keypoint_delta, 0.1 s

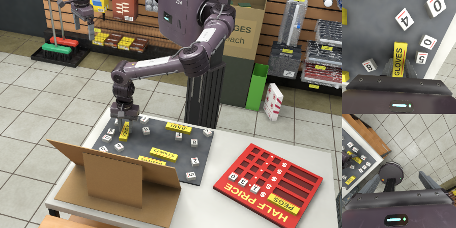R -336 754 1502, 0 100 0, -64 0 77, 110. L -141 1054 1222, 0 100 0, -99 0 14, 31. Base. Camera 1084, 3 62 78, 100 -5 0

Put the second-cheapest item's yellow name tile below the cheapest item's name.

R500500500 L500499500507499499492499502 B500500500
